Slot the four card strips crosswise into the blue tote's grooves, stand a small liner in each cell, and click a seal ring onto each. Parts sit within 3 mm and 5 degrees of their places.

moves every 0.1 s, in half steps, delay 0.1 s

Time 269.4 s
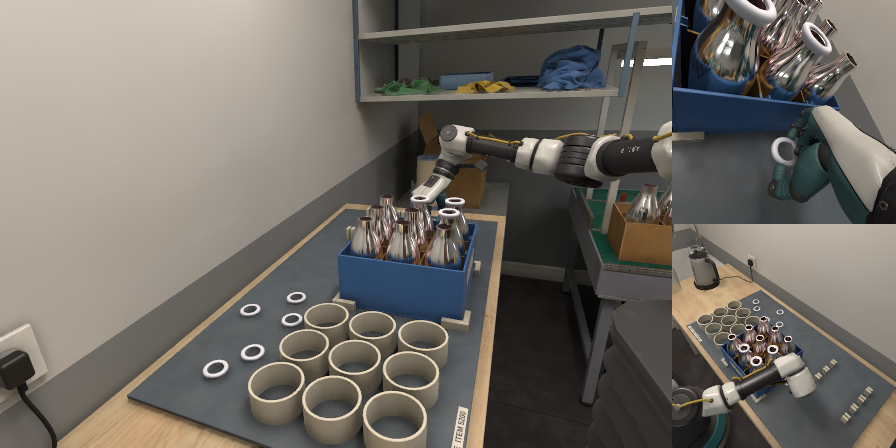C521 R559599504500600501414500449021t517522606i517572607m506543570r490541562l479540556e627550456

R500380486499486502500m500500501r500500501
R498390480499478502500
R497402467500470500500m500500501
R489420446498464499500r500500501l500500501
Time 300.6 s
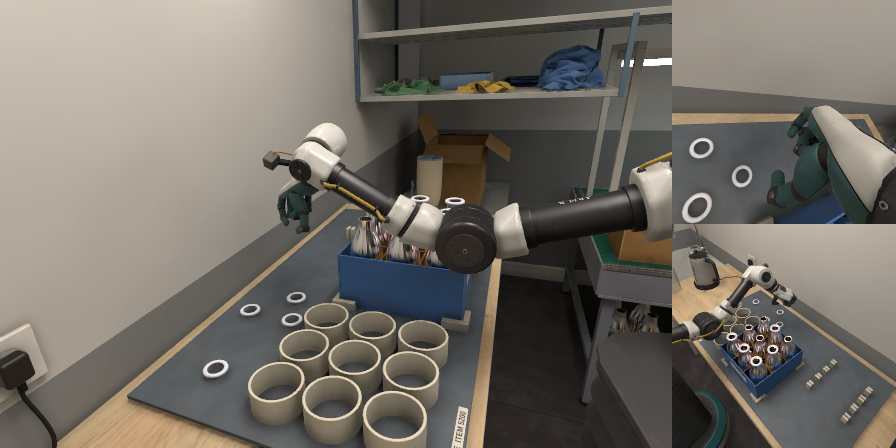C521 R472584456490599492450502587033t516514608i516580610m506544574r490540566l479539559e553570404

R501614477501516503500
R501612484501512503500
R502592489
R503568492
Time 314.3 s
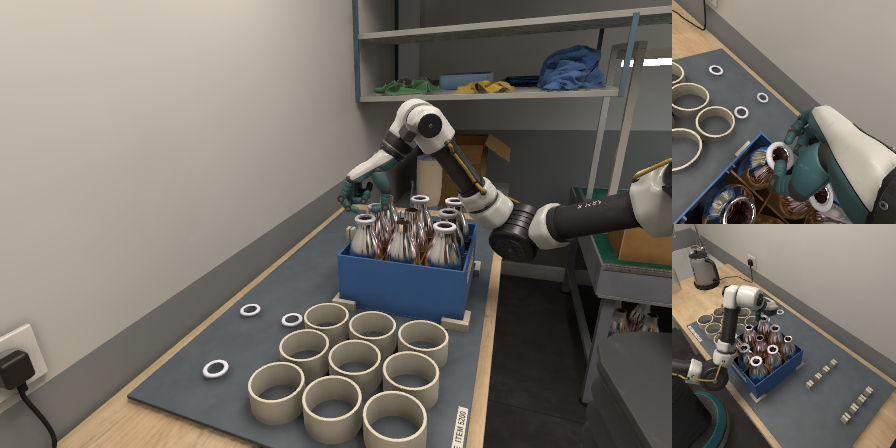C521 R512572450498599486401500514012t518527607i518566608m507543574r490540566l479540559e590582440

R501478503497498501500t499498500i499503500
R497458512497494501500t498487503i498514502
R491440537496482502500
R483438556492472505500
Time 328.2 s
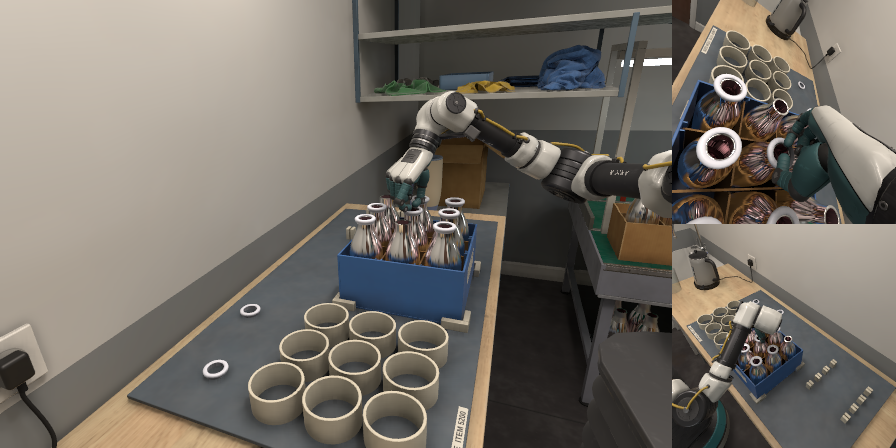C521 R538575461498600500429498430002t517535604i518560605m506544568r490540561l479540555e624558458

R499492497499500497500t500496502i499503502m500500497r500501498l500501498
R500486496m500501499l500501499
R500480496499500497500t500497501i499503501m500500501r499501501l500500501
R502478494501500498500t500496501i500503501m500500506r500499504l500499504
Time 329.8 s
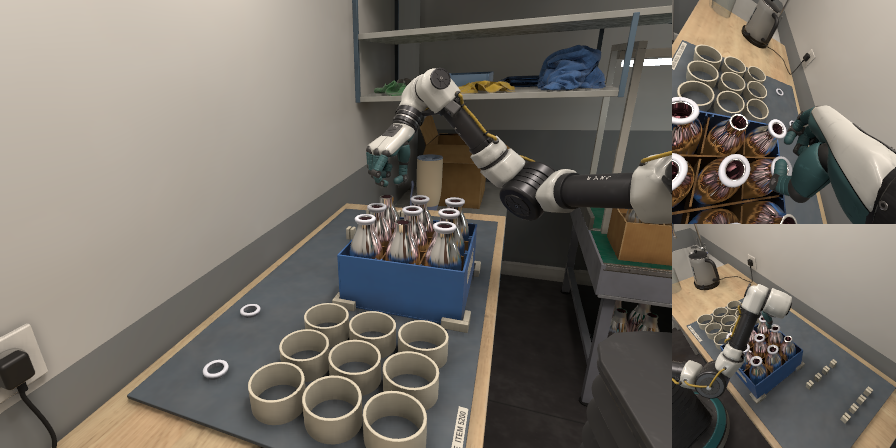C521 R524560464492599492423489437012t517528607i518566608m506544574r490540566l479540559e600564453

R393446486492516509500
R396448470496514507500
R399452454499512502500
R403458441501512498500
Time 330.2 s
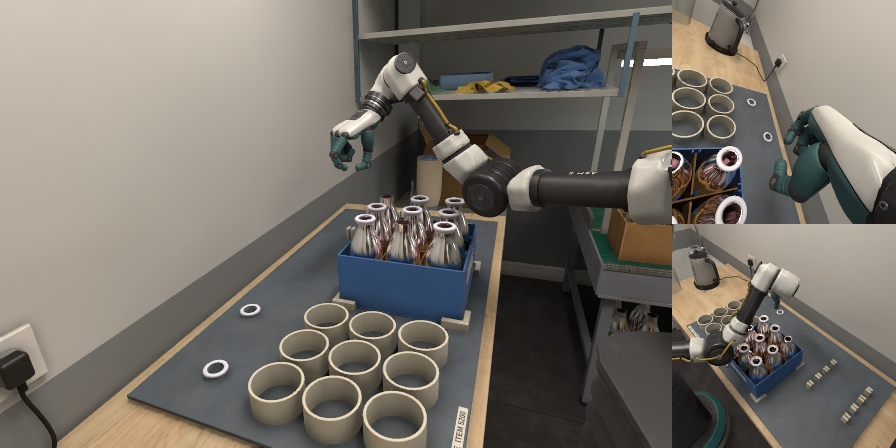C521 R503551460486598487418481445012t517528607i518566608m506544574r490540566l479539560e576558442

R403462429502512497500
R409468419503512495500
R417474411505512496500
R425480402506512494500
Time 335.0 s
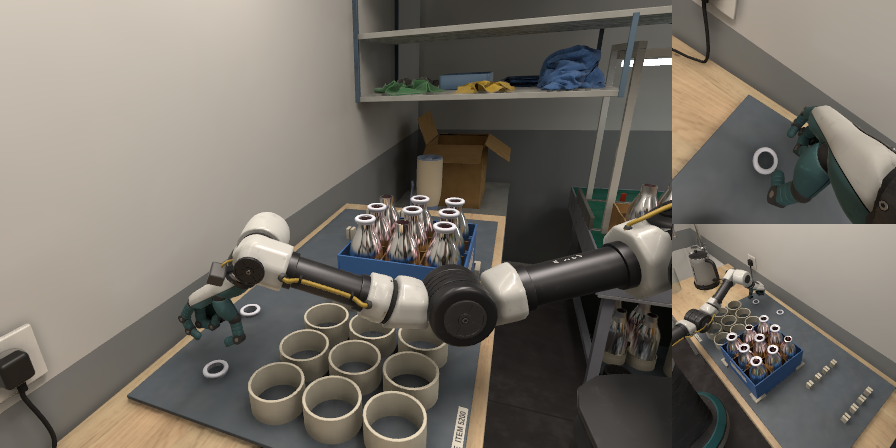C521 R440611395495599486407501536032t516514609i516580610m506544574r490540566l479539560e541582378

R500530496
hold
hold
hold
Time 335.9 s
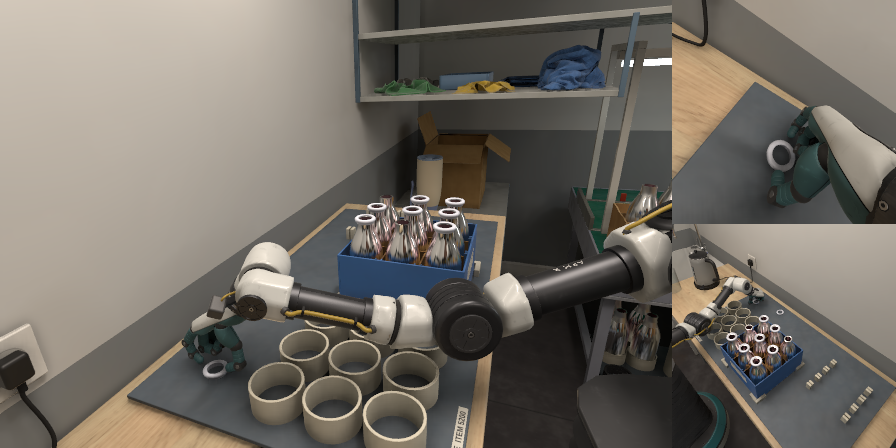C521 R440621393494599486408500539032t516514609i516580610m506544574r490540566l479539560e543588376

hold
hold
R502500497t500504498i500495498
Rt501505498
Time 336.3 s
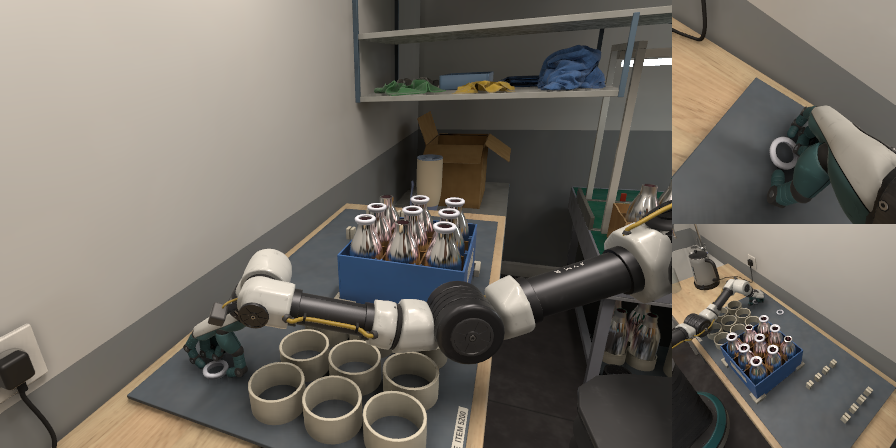C521 R440623393494599486408500539032t516515608i516580610m506544574r490540566l479539560e543589376

hold
hold
Rt500502500i500498499m500500498r500500497l500501498
Rm500500497l501500497
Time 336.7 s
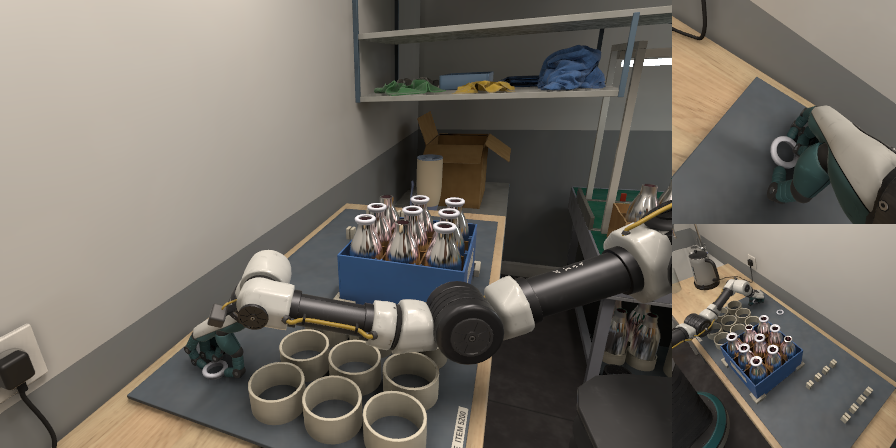C521 R440624393494599486408500539026t516519606i516575608m506544574r490540566l479539560e543589376

Rt500502500m500500497r500500497l501500497
Ri500498500m500500497r500500497l500500498
Rm500500497l500501498
Rr500501498
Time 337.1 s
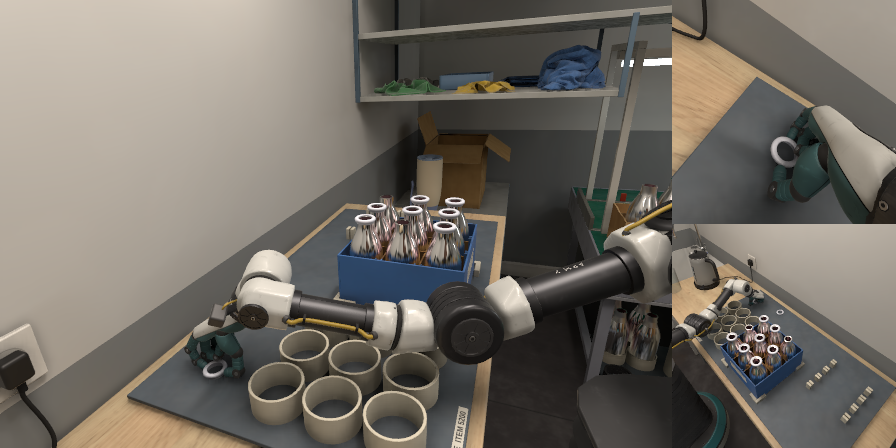C521 R440624393494599486408500539023t516520606i516574607m506544570r490540562l479539556e544589376

Rt500502500
hold
Ri500499500
Rm500500501r499500501l500500501
R503492499
R503484499m500500502r500500502
R503466499l500499501
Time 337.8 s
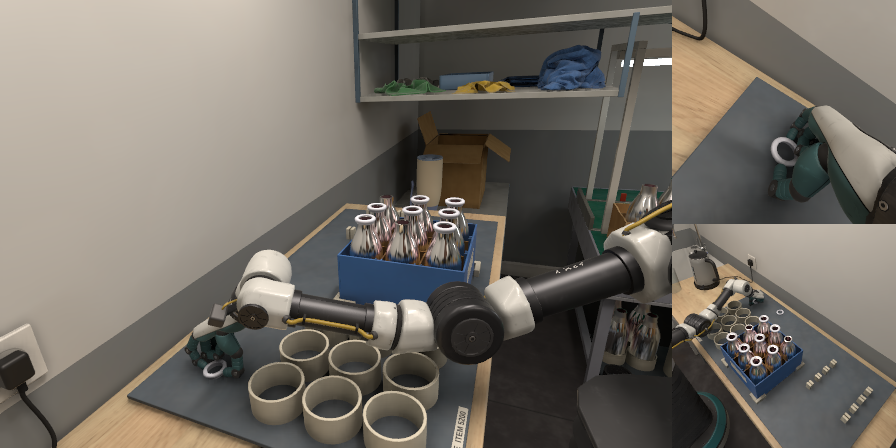C521 R440624393494599486408500539021t516522607i517573607m506544569r490541561l479540556e543589376

R504444500m500500502
R506418506500498500500r500500501l501500501
R510396518
R516386531502496501500
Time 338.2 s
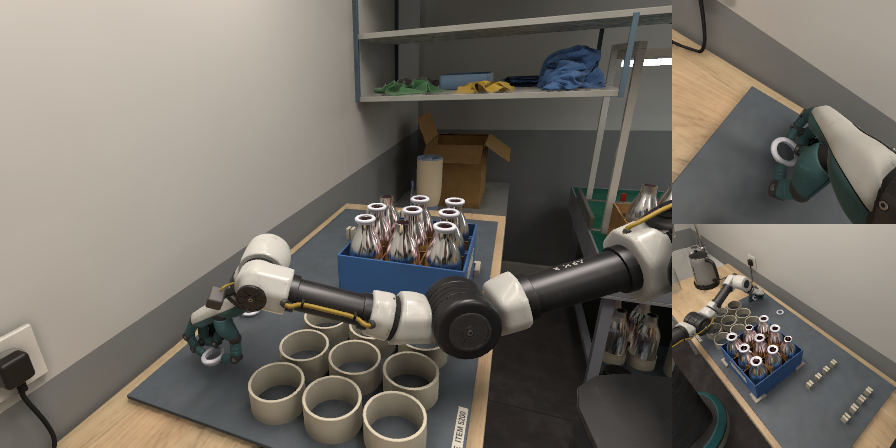C521 R440615394494599486408500539021t516522607i517573607m506544571r490541563l479539557e542586376

R521386544502494501500r500500501l500500501
R527394555501494503500
R529400566499492502500
R532408573499492502500m500500501
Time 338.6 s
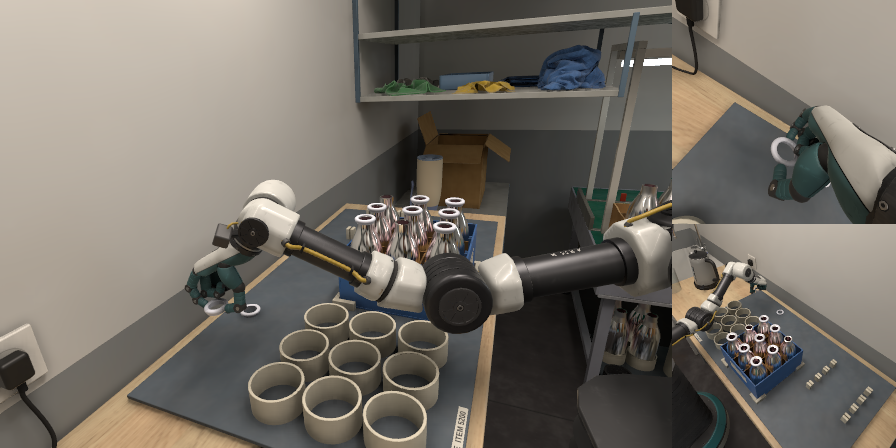C521 R444594402494599487407499536021t516522607i517573607m506544572r490541564l479540558e541578382

R535414579501492503500
R536422585501490503500
R539426588501490503500
R541430592499490502500
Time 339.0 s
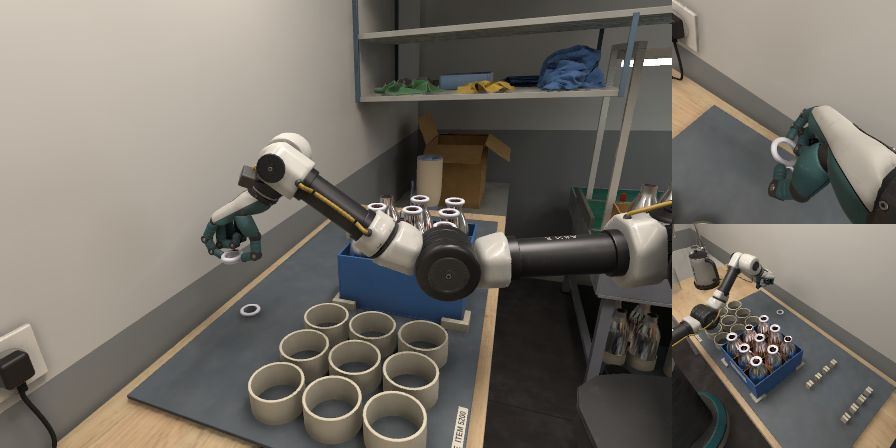C521 R450578418493599486405497531021t516522607i517573607m506544572r490541564l479540558e541571392

R544436594501490503500
R546442596501490503500
R550446596500490504500
R556450595500488504500
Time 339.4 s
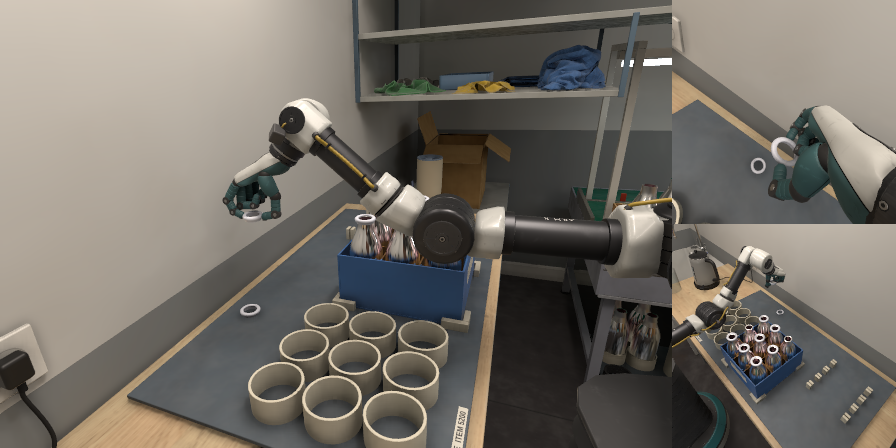C521 R457566437492599485403496524021t516522607i517573607m506544572r490541564l479540558e543561405

R560458595500488504500
R566464594500490504500
R570470592500490504500
R575476590500490504500
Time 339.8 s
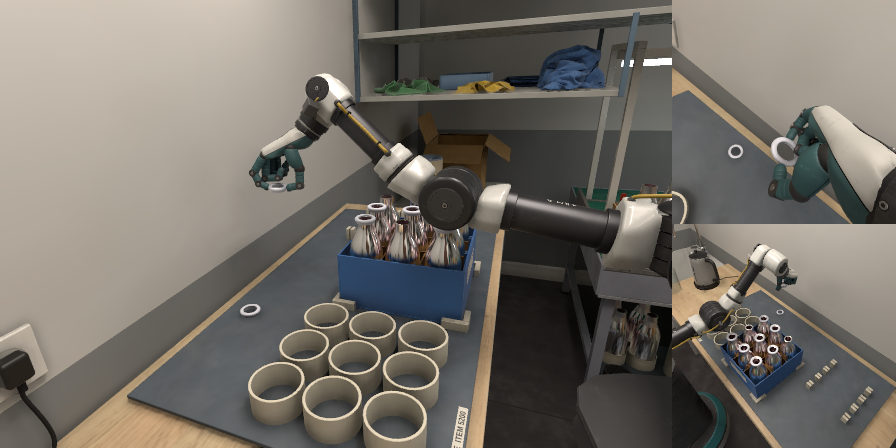C521 R468558456491598484402493517021t516522607i517573607m506544572r490541564l479540558e549553418

R581484589500490504500
R586492585500490504500
R587500579500490504500
R591508577500490504500
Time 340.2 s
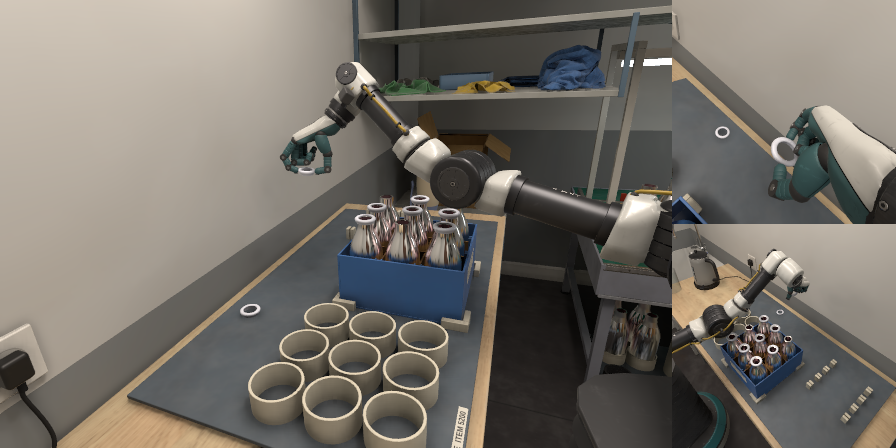C521 R483555474489598483401490510021t516522607i517573607m506544572r490541564l479540558e558548429

R596514573500490504500
R600518566500490504500
R604520557500490504500
R605518536499488502500
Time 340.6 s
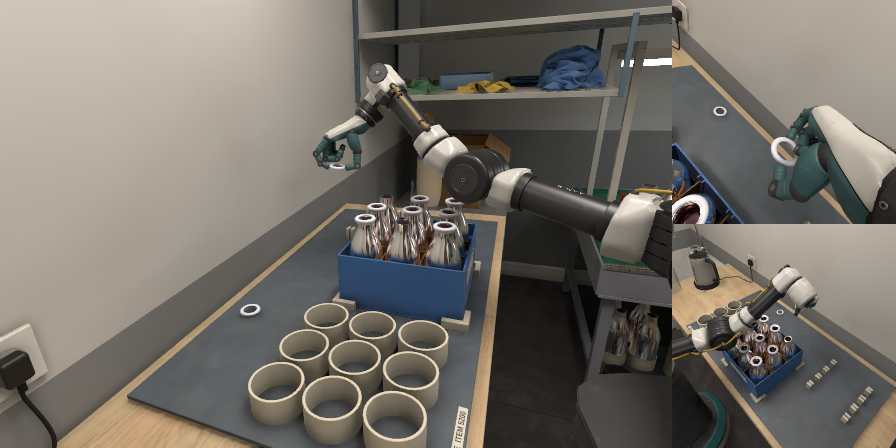C521 R500558489487597482401487503021t516522607i517573607m506544572r490541564l479540558e568551440

R606518508500486500500
R594512472501484498500
R570506438500484496500
R549500412502484494500
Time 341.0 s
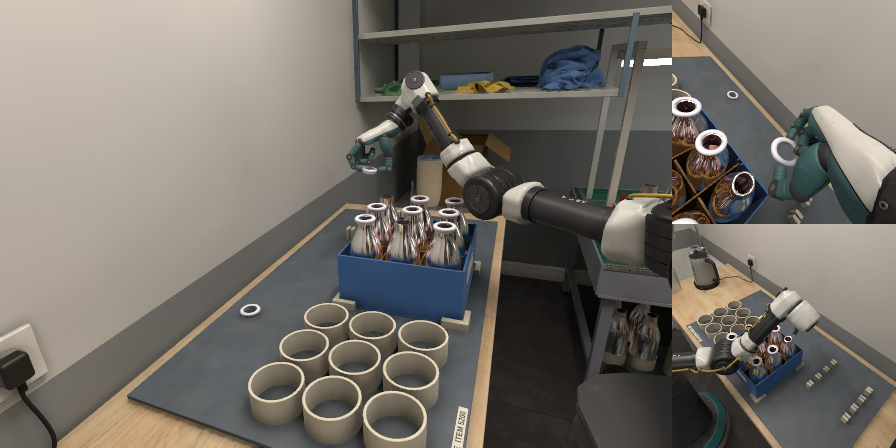C521 R520562493488597481401486494021t516522607i517573607m506544572r490541564l479540558e582565451

R531496392501486491500
R520494380502488489500
R512494373502488489500
R509496373503488492500
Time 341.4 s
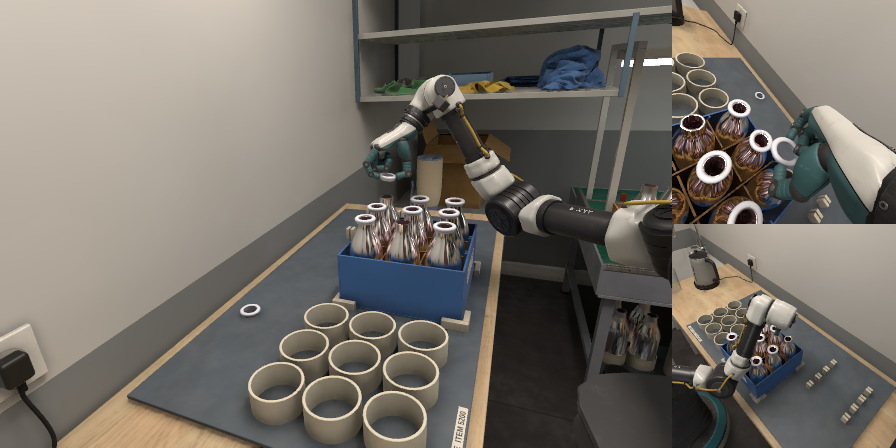C521 R528562475495598483401492485021t516522607i517573607m506544572r490541564l479540558e595575455

R508500375503490492500
R507506384502490494500
R506514409502492494500
R504518438
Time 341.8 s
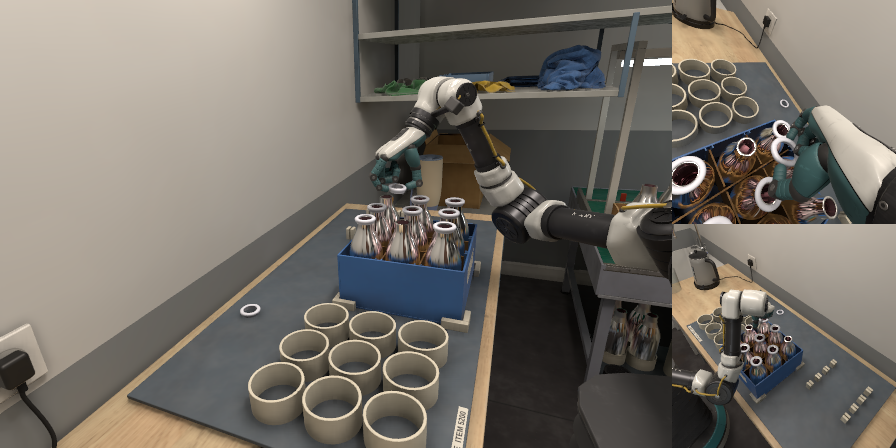C521 R530563452502599486403498477021t516522607i517573607m506544572r490541564l479540558e598579456

R502510471
hold
hold
R499496497
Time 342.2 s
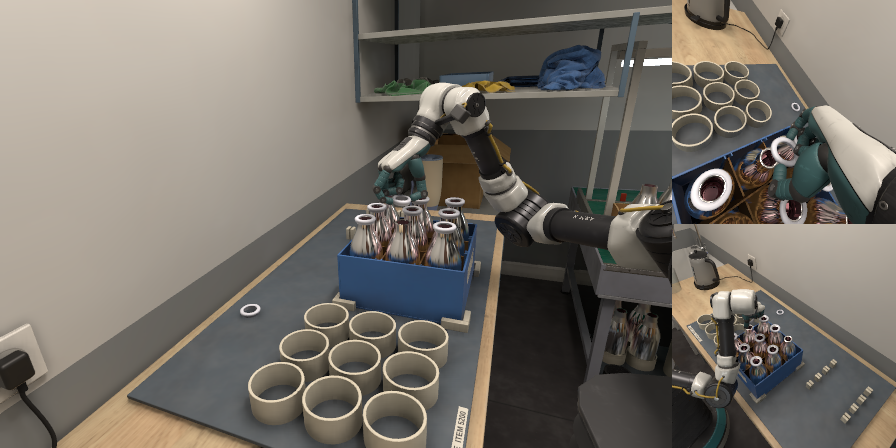C521 R531565444504599486403500475021t516522607i517573607m506544572r490541564l479540558e600581456

hold
hold
R503510492
R504526490
R505538489
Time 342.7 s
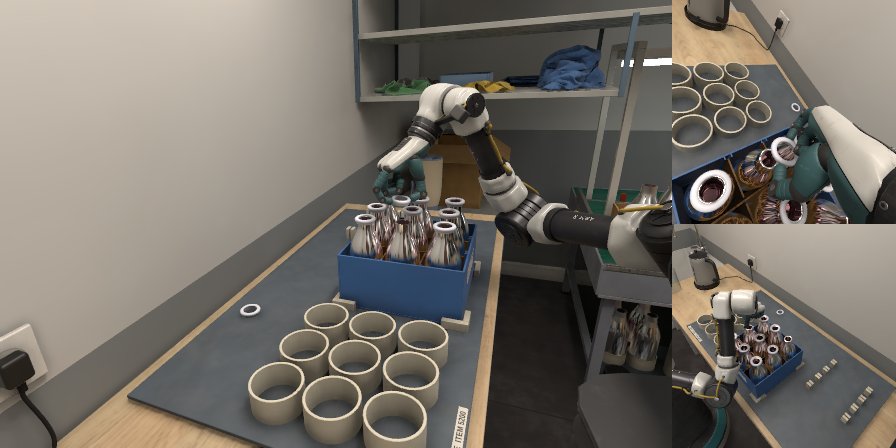C521 R530566444503599486403500475021t516522607i517573607m506544572r490541564l479540558e601581456

R504540490498500499500
R503534492
R500524496
R500510496
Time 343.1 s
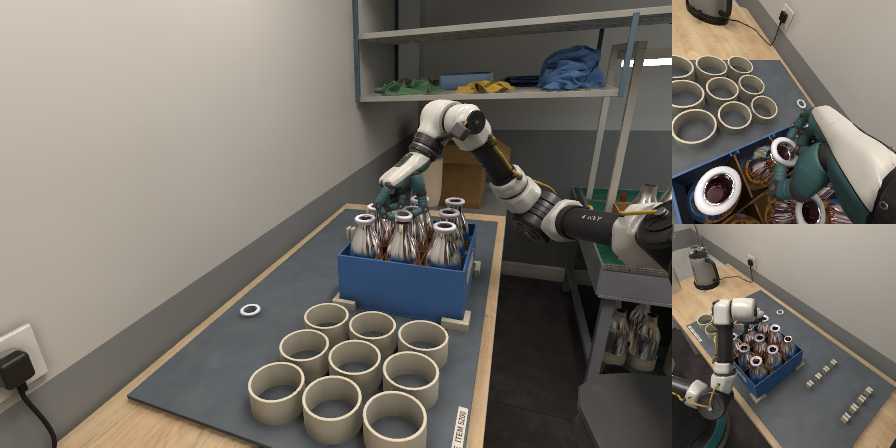C521 R531574443504599485403500475021t516522607i517573607m506544572r490541564l479540558e611580458

hold
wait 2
R501496498
hold
Rt500498500i500502500
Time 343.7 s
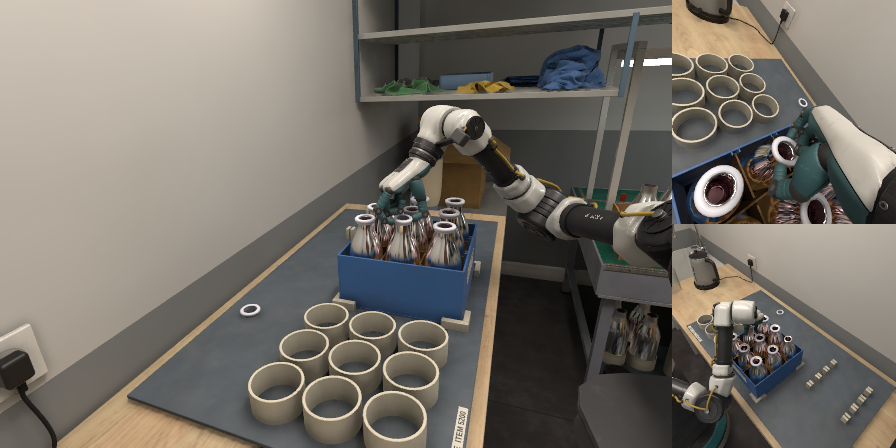C521 R531576442504599485403500475021t516522607i517573607m506544572r490541564l479540558e613579459

Rt499496500i499504500
hold
Rt500498500
Rm500500501r500500501l500500501
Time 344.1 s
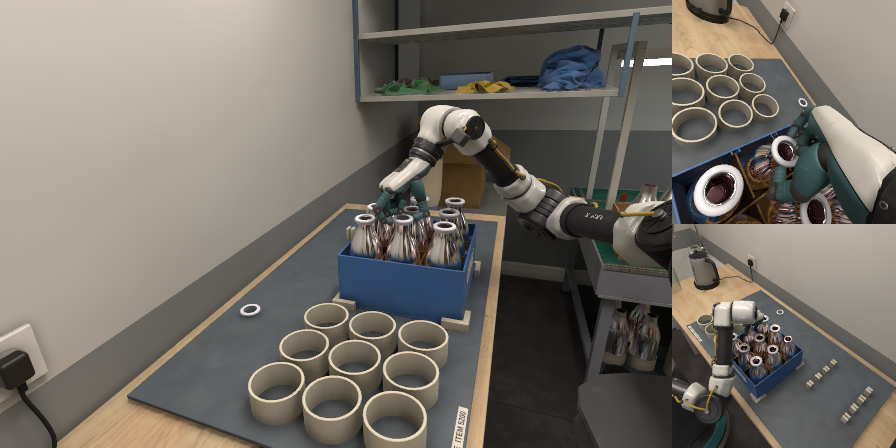C521 R531576442504599485403500475026t516519607i516576607m506544572r490541564l479540558e613579459

hold
Rt500499500m500500501
Rm500500501r500499501
hold
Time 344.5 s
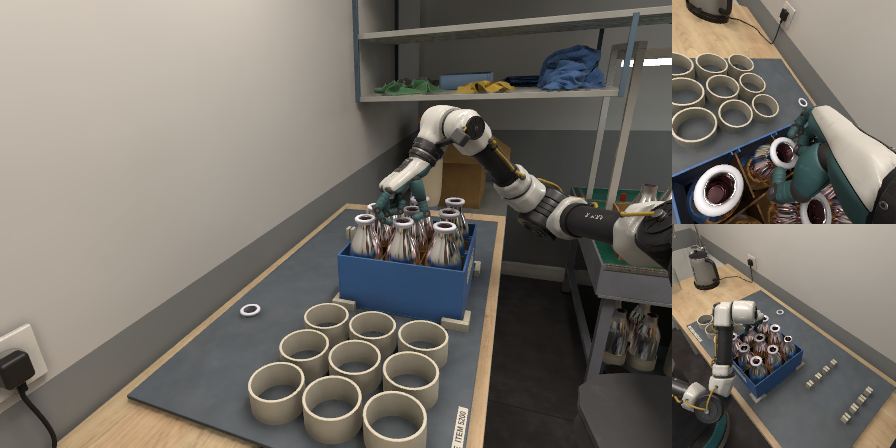C521 R531576442504599485403500475028t516517607i516577607m506544574r490540566l479540559e613579459

hold
Rl500499501
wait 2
R499484497t500498500i500502500
R498476496
R499478494i500501500
hold
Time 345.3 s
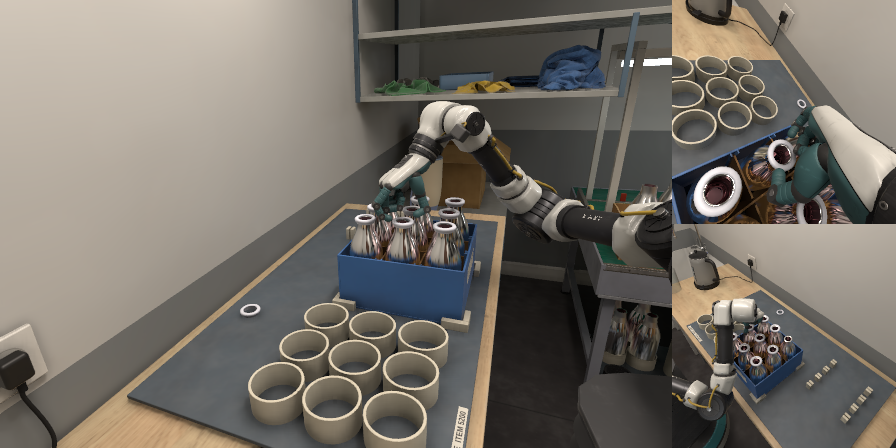C521 R531574442504599485403500475030t516516607i516578607m506544574r490540566l478539560e611580458

hold
hold
Rt501512499i501488500
hold
R499498497t500505500i500500499
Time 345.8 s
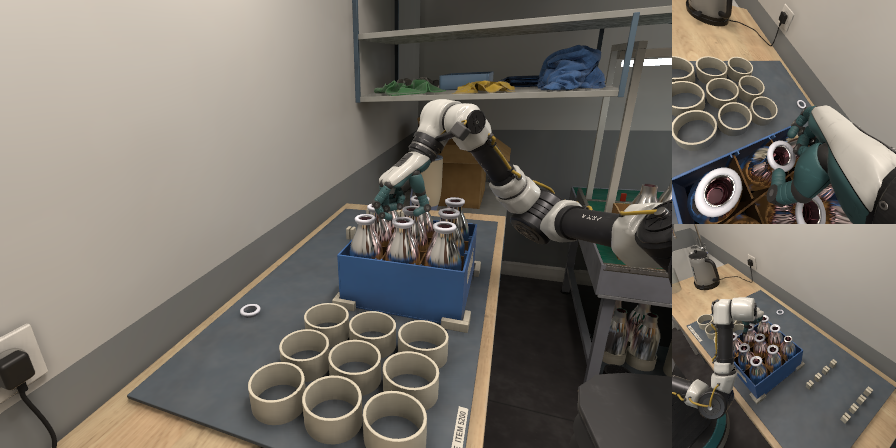C521 R531573442504599485403500475026t516518607i516575608m506544574r490540566l478539560e609581458

Rt500500499i500500499m500500499r500501499l501501499
Rt500497500i500497500m500500501r500501500l501500500
Rt500499500i500496501
Rt501503501i501496501m500500501r500500501
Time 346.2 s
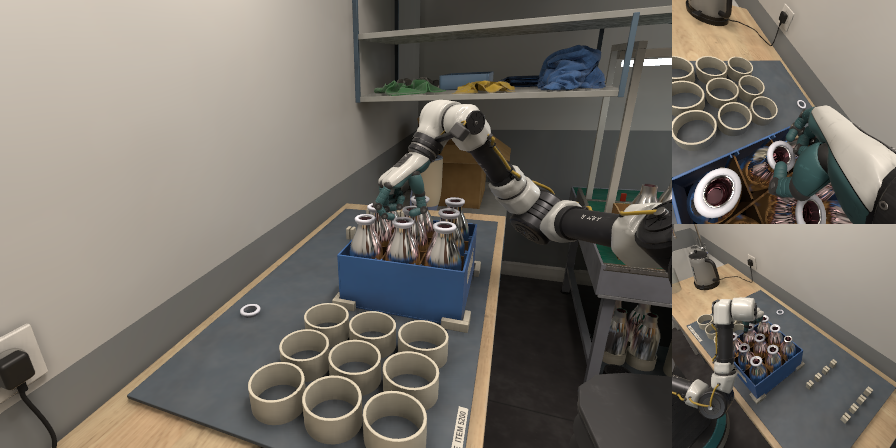C521 R531573442504599485403500475017t517524606i517570607m506544574r490541566l479539559e609581458

R502498497t501504500i500498500
Rt500501499i500498499m500500499r499500500
R501500498t500503498i500496498m500500497r500500498l500500498
R499504497t500499500i500499500m500500499r500500499l500500499
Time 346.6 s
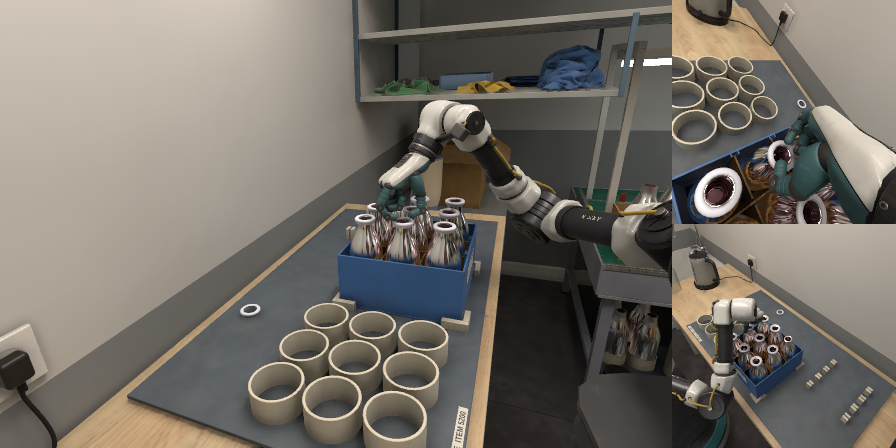C521 R531574442504599485403500475013t517527606i517566607m506544575r490540566l479539560e610581458

R499512497t500502500i500498500m500500499r500500499
R501516498t500500501i499502501m500500502r500500501l500500501
R500520500t500501501
R497526501i499503502
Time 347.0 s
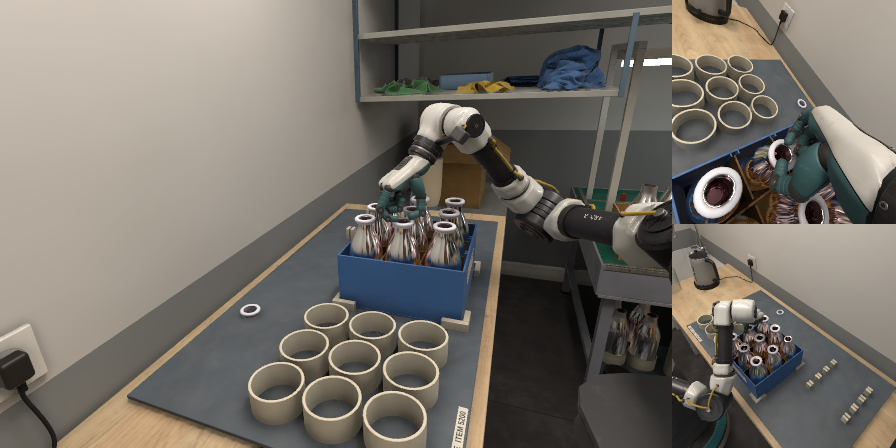C521 R531575442504599485403500476011t517528605i518564606m506543573r490540565l479539559e612580458

R494530501
R494530501t500498503i499502503
Rt500500502i500499501m500500499l500500499
Rt500502502i500497501m500500497r500500497l500500498
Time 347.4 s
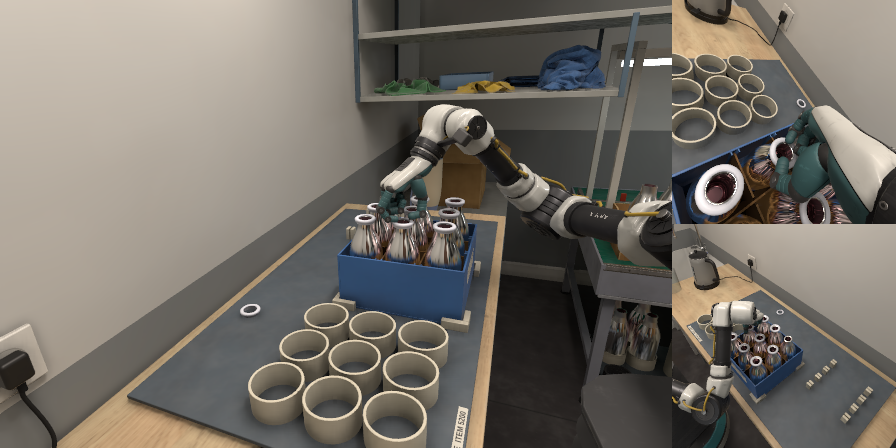C521 R531576442502599486403499476010t517530603i518566605m506544574r490540566l479539560e614579459

Rt500504501i500495500l501500497
R493518496t500503502m500500497r500500497
R494508494m500500497r500500497l501501497
R494496494i500498502m500500497r500500497
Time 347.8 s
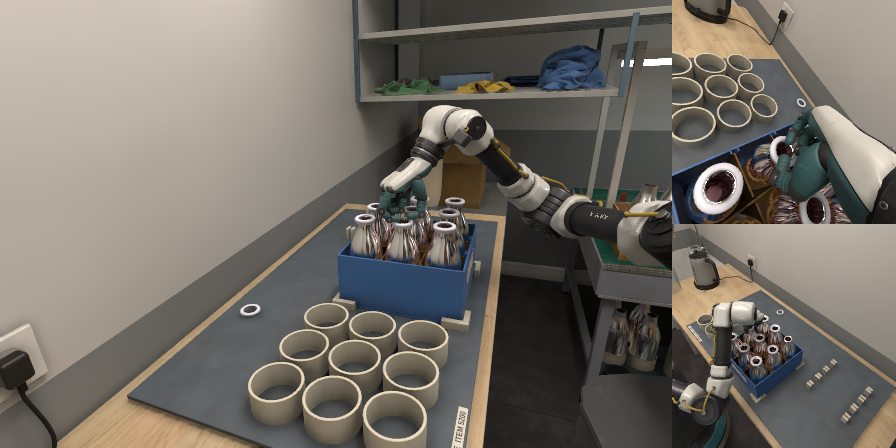C521 R531576443503599486403499476005t518533601i518563603m507544571r490540563l479539557e614579459

R497486493t500500503i500499502m500500497r500500497l500500498
R499476494t500498503i500500502m500500497r500500497l500500498
R502470494t499494502i499505502m500500506r500500502l500500502
R503476495t499494502m500500506l500499503
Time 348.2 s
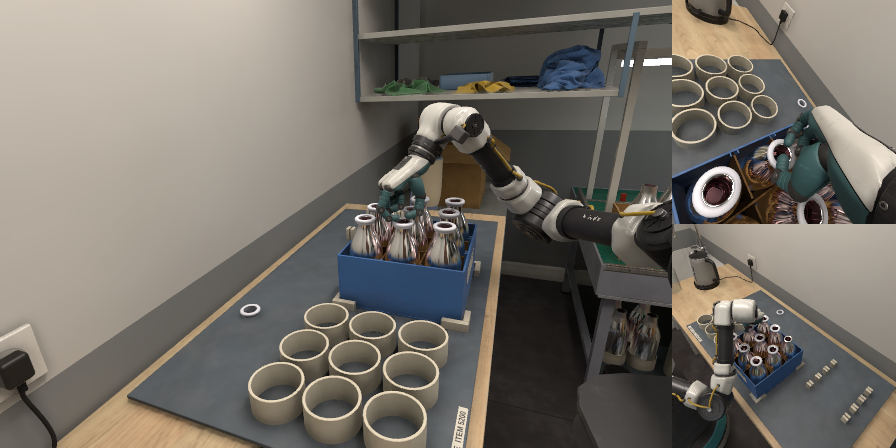C521 R530574443504599485403500475004t518533605i518562606m507544567r491540559l479539554e610581458

Rm500500506
Rr500500502l500500502
R499496497r500500502l500500502
hold
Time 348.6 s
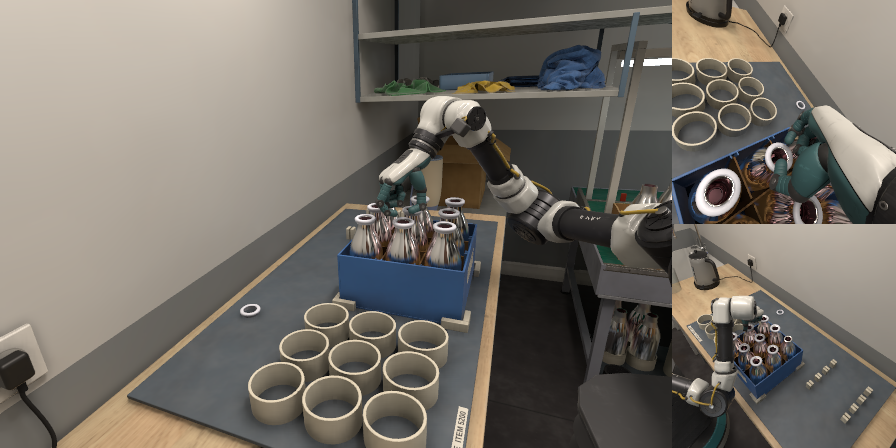C521 R531572442504599485403500475012t517528607i517566608m507543574r491540563l479539557e608581457

Rr500500502l500500502
hold
Rt500498499i500502500r499500502
R500484507499502502500t498486503i498513502
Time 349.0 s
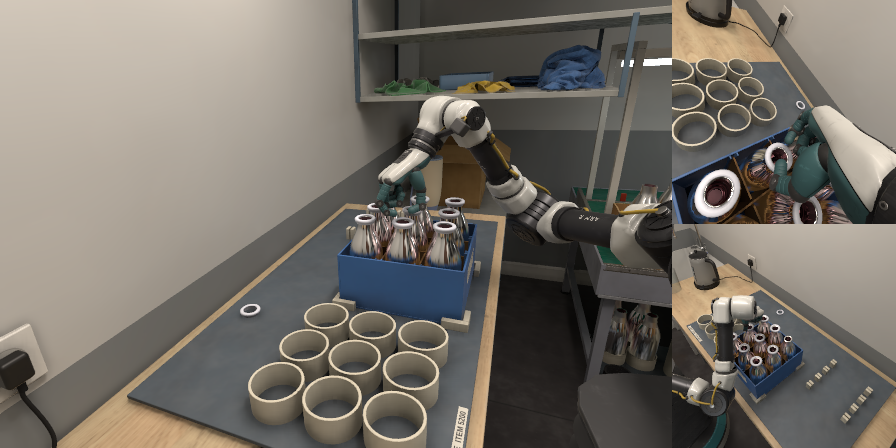C521 R531571442504599485403500475012t517527607i517566608m507543574r491540565l478539560e607581457

R497468519498502503500t498487502
R492452547494506506500
R486446574489510510500
R481446597488514511500
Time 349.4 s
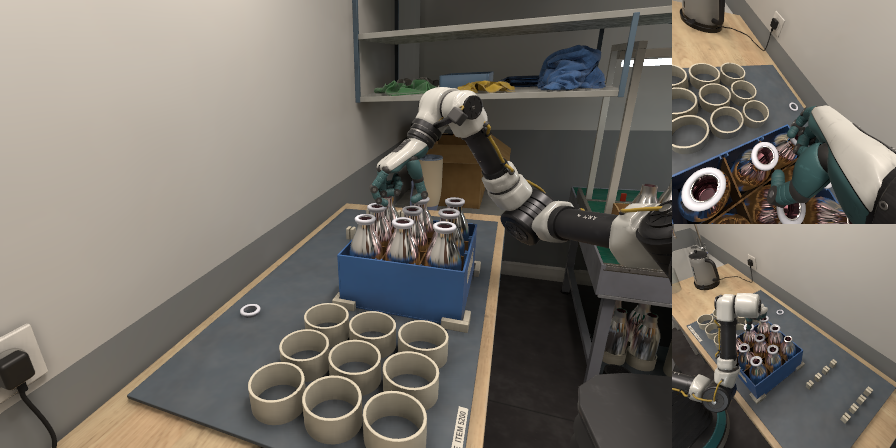C521 R529565448501598482402497478031t515514609i515579609m507543574r490540566l478539560e604580457

R480448606489514514500
R479452608489514514500
R476454608488516516500
R468456603489520514500
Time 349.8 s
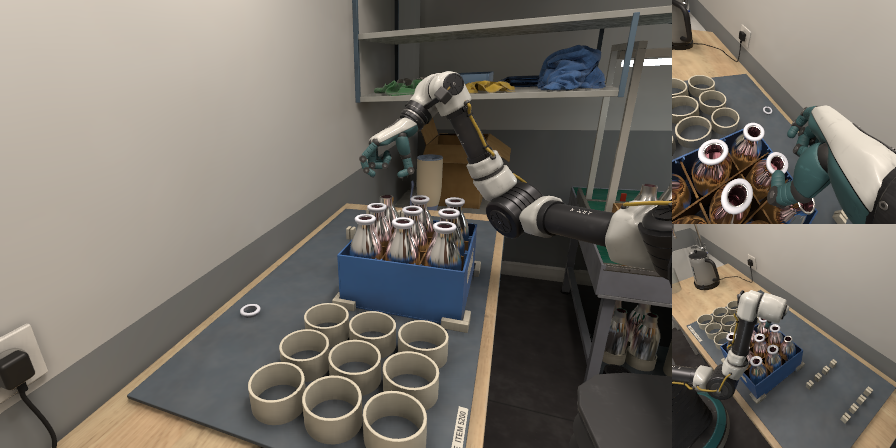C521 R525556469490596474402487488032t515514609i515579609m507543574r490540566l478539560e595575455

R457456594490522512500
R437458574494526510500
R416460551496530507500
R399466517500534500500
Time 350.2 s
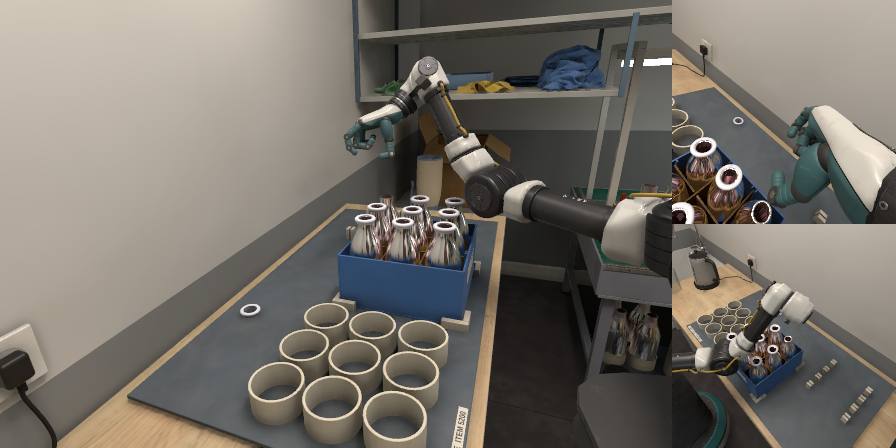C521 R514549486478592468402478504032t515514609i515579609m507543574r490540566l478539560e580562450

R392472483503532495500
R389484458505532492500
R392494446505530489500
R398506437503530488500
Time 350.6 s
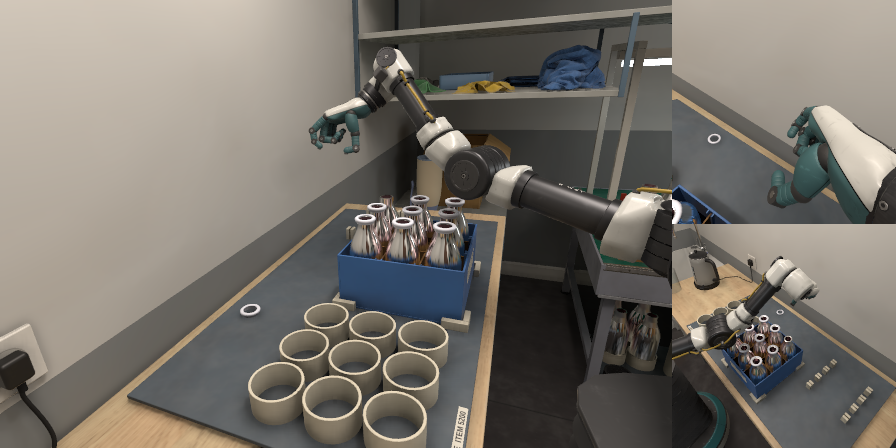C521 R493545484476593473405482524032t515514609i515579609m507543574r490540566l478539560e566548438

R401516432502530489500
R406530428501528491500
R413542428500528493500
R421552426498526492500
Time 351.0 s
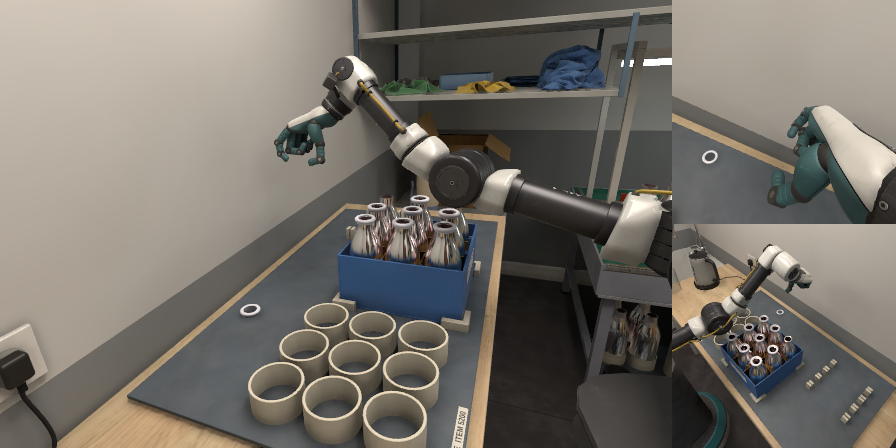C521 R474549471479595478410489542032t515514609i515579609m507543574r490540566l478539560e555547426

R428560426497526493500
R436568426497524493500
R444576429496524495500
R450582433496522495500
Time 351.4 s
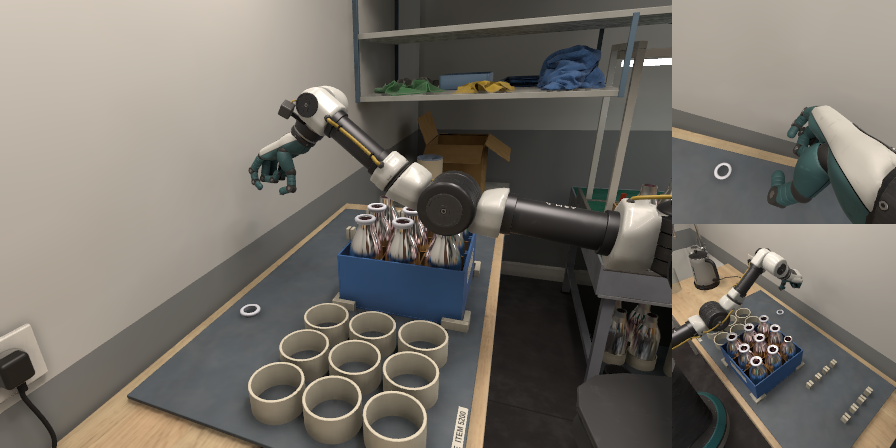C521 R460562458480596479418495557032t515514609i515579609m507543574r490540566l478539560e548555415

R456590439497520498500
R462598448497516498500
R469604456497514498500
R476608463497510498500
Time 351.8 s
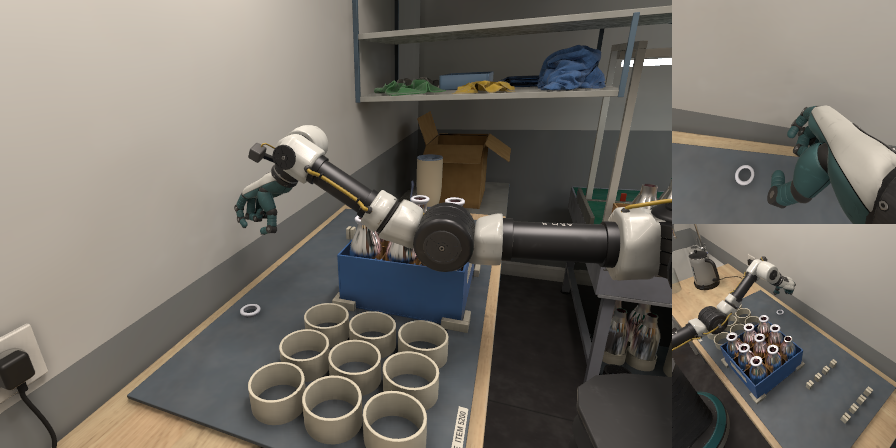C521 R451580447479596480425498567032t515514609i515579609m507543574r490540566l478539560e544567406

R481612471498508499500
R486612477500506500500
R492612483500504500500
R496598488
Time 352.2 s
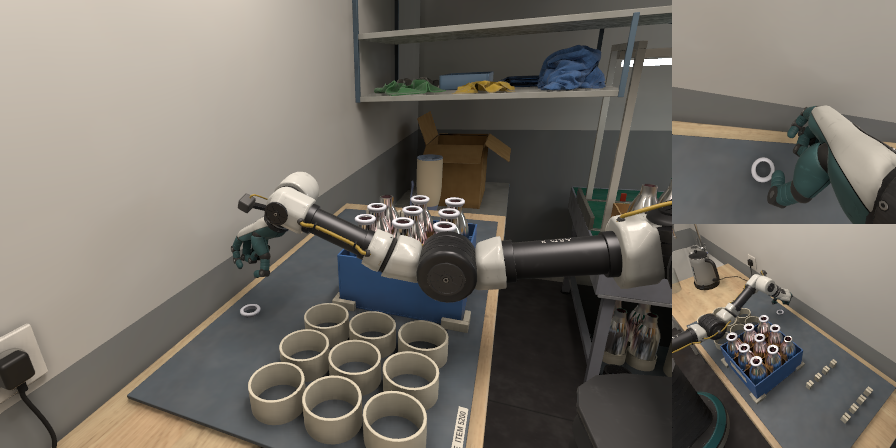C521 R447603442479596480429499571032t515514609i515579609m507543574r490540566l478539560e544579401

R500574493500502500500
R502540497
R504516498
hold
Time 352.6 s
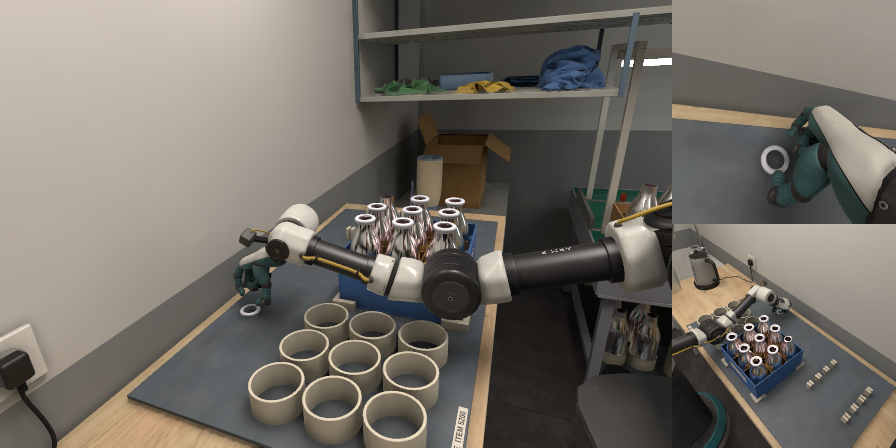C521 R446616441479596479430500571032t515514609i515579609m507543574r490540566l478539560e546586400

hold
hold
R501512491
R498528485
R500538486
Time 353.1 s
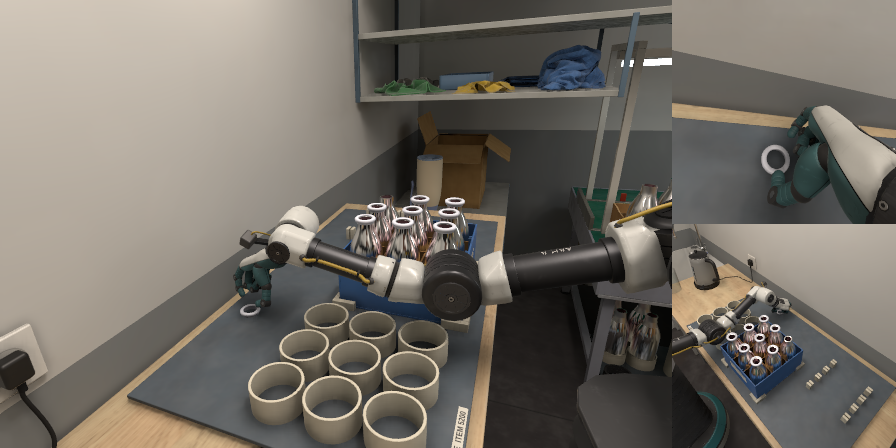C521 R446618441479596480430500571032t515514609i515579609m507543574r490540566l478539560e546587400

R501532491
R503518495
hold
hold
